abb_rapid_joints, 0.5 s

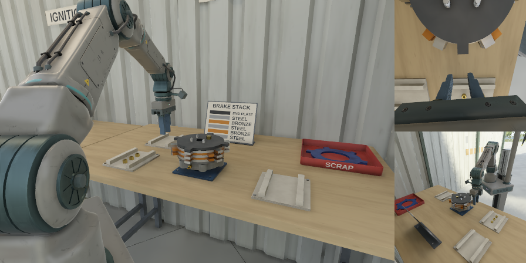R joints -54 46 -11 71 9 64 99, 479 468 136, 0 0 -100, -83 -56 0, 30. Torso joints 512. Base. Camera 89 -324 370, 55 79 -27, 82 -57 -2
MoveAbsJ [-54.5,45.9,-11.2,70.9,8.8,63.9,98.7], vmax, fine, tool0;
g_MoveTo 30.1;
Set_torso [512.0];
Set_base [0.0,0.0,0.0];

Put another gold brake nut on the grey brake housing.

MoveAbsJ [-55.5,54.6,3.8,62.7,-3.2,62.6,50.0], vmax, fine, tool0;
